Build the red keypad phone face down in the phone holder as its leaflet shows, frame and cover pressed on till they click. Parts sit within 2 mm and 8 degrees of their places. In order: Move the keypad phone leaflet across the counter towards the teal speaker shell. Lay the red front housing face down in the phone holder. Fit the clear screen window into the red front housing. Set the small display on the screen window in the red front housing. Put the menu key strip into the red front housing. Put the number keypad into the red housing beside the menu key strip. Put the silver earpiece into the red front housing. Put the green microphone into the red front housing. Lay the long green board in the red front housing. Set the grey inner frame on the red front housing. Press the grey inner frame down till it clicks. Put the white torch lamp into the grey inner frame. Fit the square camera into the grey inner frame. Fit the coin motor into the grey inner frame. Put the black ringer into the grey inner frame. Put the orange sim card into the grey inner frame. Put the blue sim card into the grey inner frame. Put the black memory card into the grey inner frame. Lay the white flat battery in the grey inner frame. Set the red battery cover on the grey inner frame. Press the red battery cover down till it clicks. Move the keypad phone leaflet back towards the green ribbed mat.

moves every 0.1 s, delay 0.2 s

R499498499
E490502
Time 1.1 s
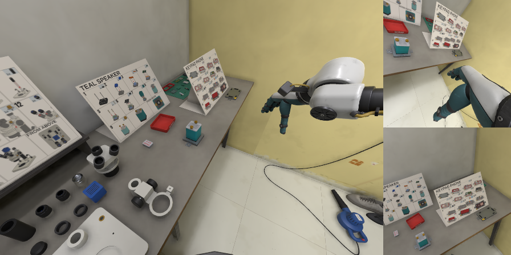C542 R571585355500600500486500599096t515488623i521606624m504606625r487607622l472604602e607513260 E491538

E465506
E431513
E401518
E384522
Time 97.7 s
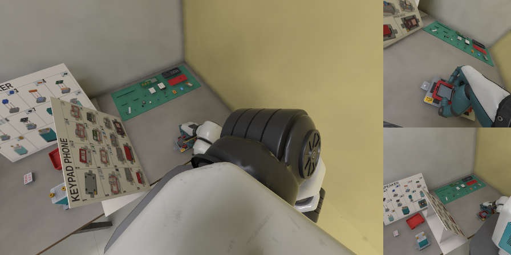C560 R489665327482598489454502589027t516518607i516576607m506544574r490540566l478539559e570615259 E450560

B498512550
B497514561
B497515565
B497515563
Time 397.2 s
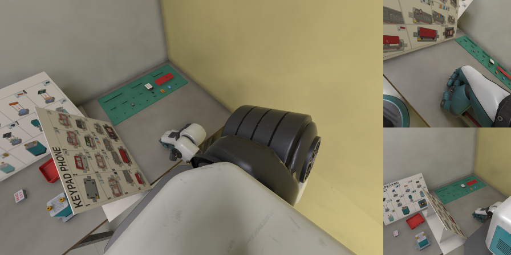C560 R471671318491599489416498555007t517532606i518563608m506544574r490541566l479539560e548625251 E450560

R499501500
hold
hold
Rt500504500i500496500
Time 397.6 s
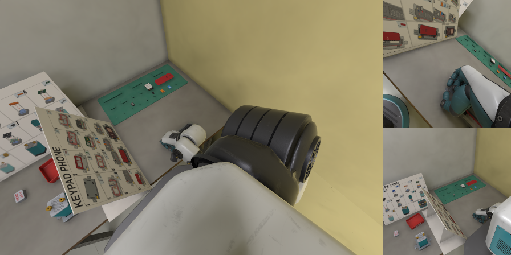C560 R471672318491599489416498555007t517532606i518563608m506544574r490541566l479539560e548625251 E450560

hold
hold
Rt500502500i500496500
hold
Rt500501500i500496500
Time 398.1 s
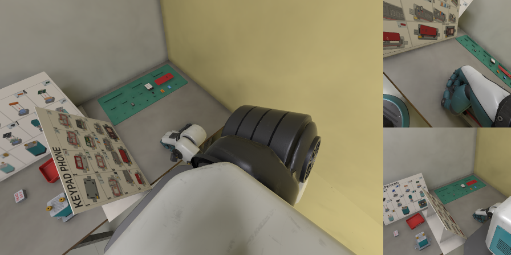C560 R471672318491599489416498555000t517536606i518559608m507544574r490541566l479539560e548625251 E450560

Rt500497500i500496500
Rt500499499i500499499m500500499
Rt501502498i501499498m500500497r500500498l500500498
Rt501504499i501498498r500500497
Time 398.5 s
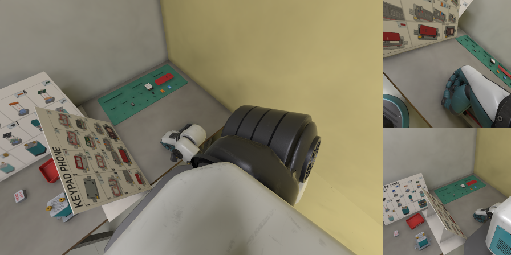C560 R471672318491599489416498555000t517534606i519555608m507544574r490541566l479539560e548625252 E450560

Rm500500497l501500497
Ri500497499m500500497r500500497
Rm500500497r500500497l500500498
Rm500500497l500501498
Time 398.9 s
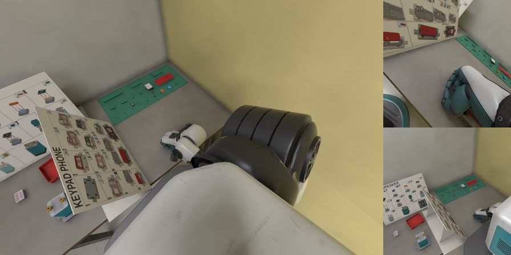C560 R471672318491599489416498555000t518536606i519556607m507544571r490541563l479539557e548625251 E450560

R499496500m500500497r500501498
R499493500
R498491499
R498491499l500501499
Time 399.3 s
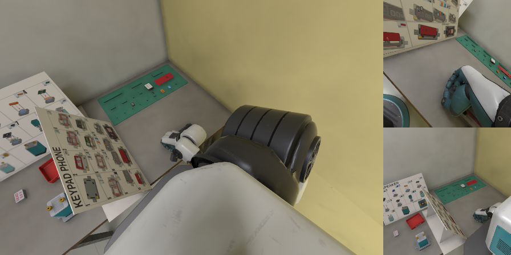C560 R471672318491599489416498555000t518536606i519556608m507544567r490541560l479540555e548625252 E450560

hold
R499497500
hold
hold
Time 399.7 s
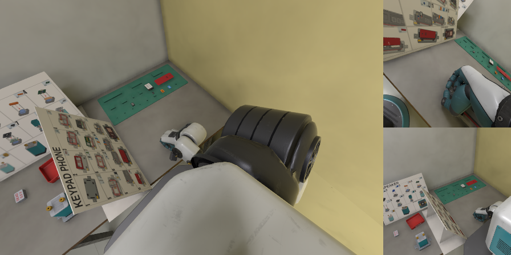C560 R471669318491599490416498555000t518536606i519556608m507544566r490541559l479541554e548625251 E450560

hold
R498494503
R497488507499500500500
R495485513499501500500
R493485518499502501500
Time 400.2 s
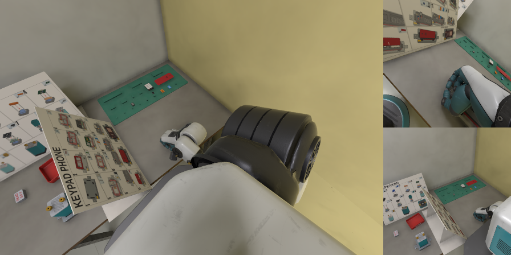C560 R471668319491599489416498555000t518536606i519556608m507544566r490541559l479541554e549625254 E450560

R490489526499503500500
R489493534500504500500
R487496539501504500500
R487497541501504500500
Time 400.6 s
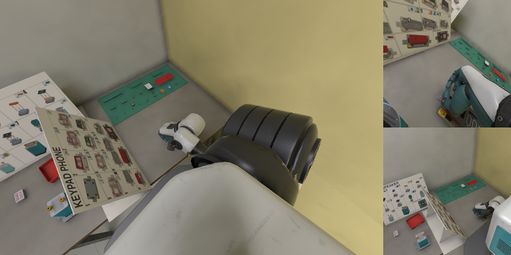C560 R468663328490599488418498557000t518536606i519556608m507544566r490541559l479541554e549627267 E450560

R486496542501505500500
R487496543501505499500
R486497541501505499500
R486498540501505499500
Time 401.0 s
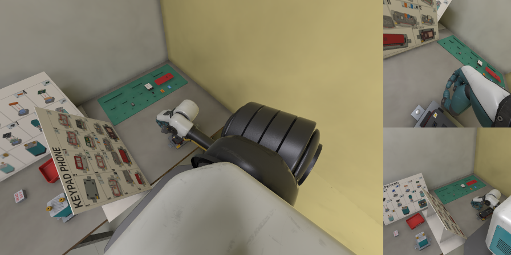C560 R463662347489599490422498563000t518536606i519556608m507544566r490541559l479541554e544627283 E450560

R486498535504505497500
R487498532507505494500
R486499529509505492500
R485500529510506491500
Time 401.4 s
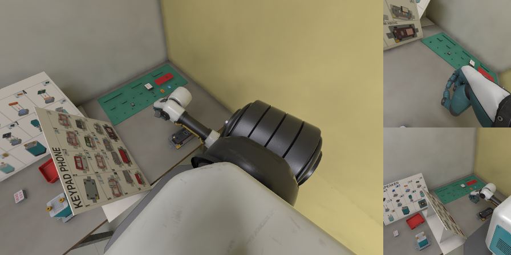C560 R458662361492599493426498568000t518536606i519556608m507544566r490541559l479541554e533628292 E450560

R485501528511506490500
R485501528511506490500
R485501528511506490500
R485501529511506490500
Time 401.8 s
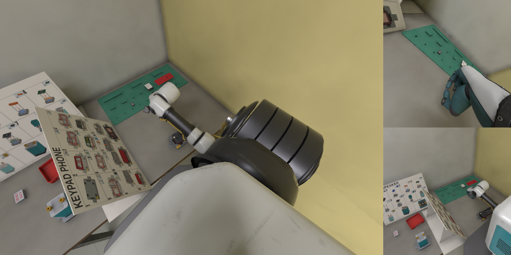C560 R453662375505600507432498573000t518536606i519556608m507544566r490541559l479541554e516628294 E450560

R484501528511506490500
R485501527511505490500
R486501524510505491500
R489501521509504493500
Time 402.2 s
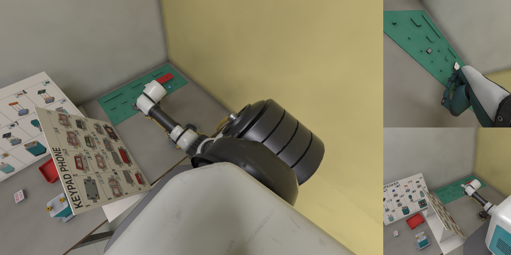C560 R448663387520596519438497579000t518536606i519556608m507544566r490541559l479541554e501624298 E450560

R491501515508503494500t499503498
R494501509507502493500
R495501504508501491500
R496502502509500490500t500502499i500498499
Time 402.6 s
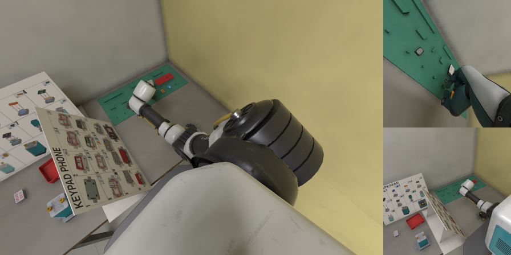C560 R444664397533590529442495581000t517536606i519556608m507544566r490541559l479541554e493620302 E450560

R496502502510500489500m500500501l500499501
R497502502510500488500
R496503502510500488500r500500501
R496503502510499488500
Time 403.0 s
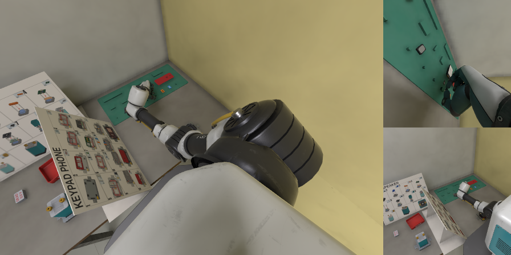C560 R443665399545580539442493581000t517536606i519556608m507544567r490541559l478540554e488618302 E450560

R497503502510499488500
R497503501509500490500
R498501500506500494500
hold
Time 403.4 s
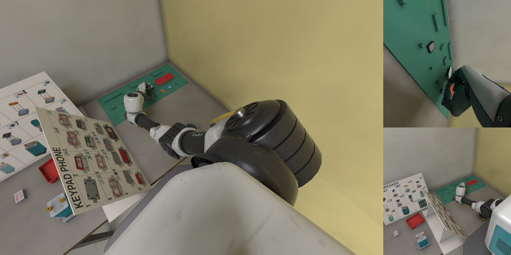C560 R442667400559564550440493580000t517536606i519556608m507544567r490541560l478540555e483614304 E450560

hold
hold
hold
hold
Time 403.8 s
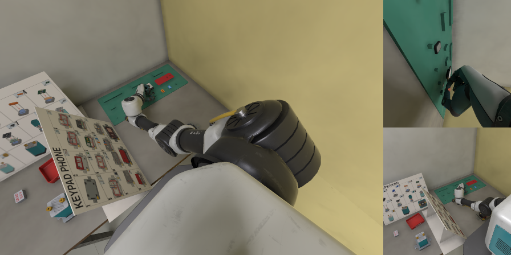C560 R442667400560562551440492579000t517536606i519556608m507544567r490541560l478540555e483613304 E450560

R501498498
R501497498
hold
hold
hold
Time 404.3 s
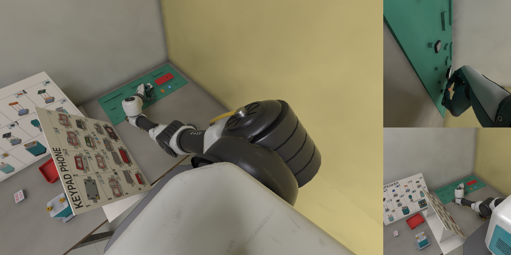C560 R442667400560562551440492579000t517536606i519556608m507544567r490541560l478540555e483614304 E450560

R502501499
R503503499
R504505499
R503504499
R502502499
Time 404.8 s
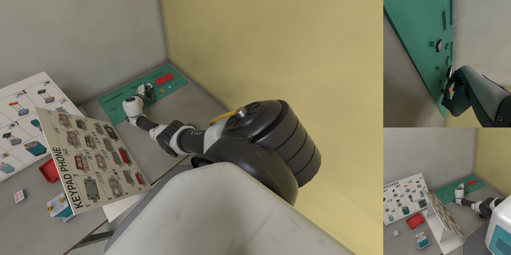C560 R443668400560562551440492579000t517536606i519556608m507544567r490541560l478540555e483614304 E450560

hold
hold
R500498499
hold
hold
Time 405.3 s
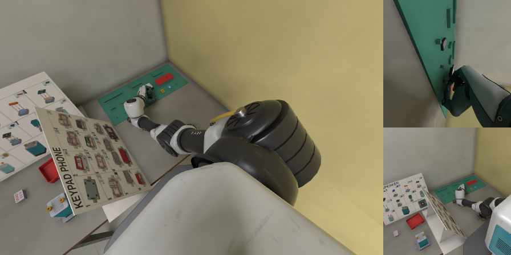C560 R443669400560562551440492579000t517536606i519556608m507544567r490541560l478540555e483614304 E450560

hold
R500498499
hold
Rt501502499i500498500m500500501
Rt500501500i500499500
Rt500499500i500501500m500500499
Rt500496501i500504499m500500499
Rt500496500
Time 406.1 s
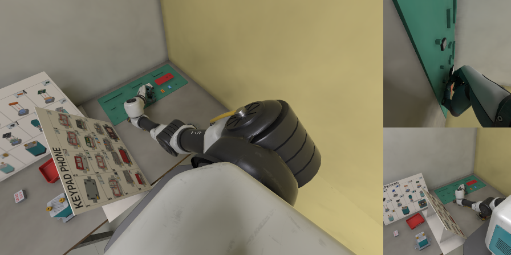C560 R443669401560562551440492579000t517536606i519556608m507544568r490541560l478540555e483614305 E450560

Rt500498500i499505500m500500503r500500502l500500502
Rm500500505
Rt501500500m500500506l500500503
Rm500500502r500500502
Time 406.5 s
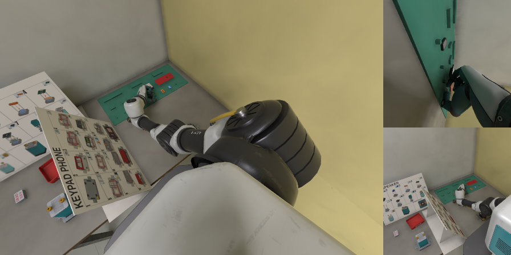C560 R443669401560562551440492579005t517532606i518561608m507544568r490541561l478540556e483614305 E450560

Rm499500502
Rm499500502r500500502l500500501
hold
Rm500500501r500499501
Rr500499501l501499501
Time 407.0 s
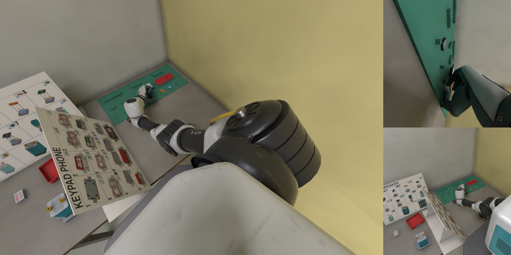C560 R443669401560562551440492579006t518532606i518562608m506543574r490540566l479539559e483614305 E450560

Rr500499501
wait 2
R500497499496500505500
R500497499491500511500
R501496499489500514500
R501496499488500515500
R500495500488500515500
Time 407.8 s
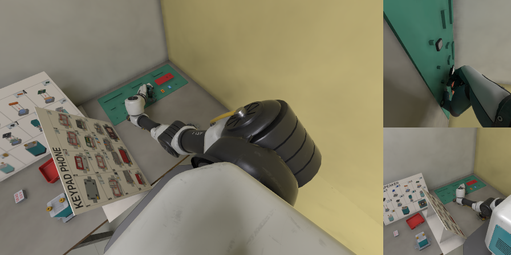C560 R443670400553571546441493580006t518532606i518562608m506543574r490540566l479539560e486616303 E450560

R501496500488500514500
R501496500488500514500
R501496499488500514500
R502497499488500515500
